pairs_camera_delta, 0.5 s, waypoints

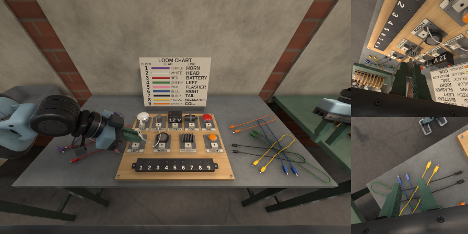R 466 71 368, -8 88 47, -96 -21 21, 30. L -133 69 408, 61 34 71, -39 -65 65, 11. Base. Head 0 45. Camera 543, 0 -71 -70

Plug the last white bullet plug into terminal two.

R: position x=+0 y=+0 z=+0 | L: position x=+15 y=+88 z=+66 rotation rx=+2.9 ry=+10.6 rz=-0.9 grip=-10
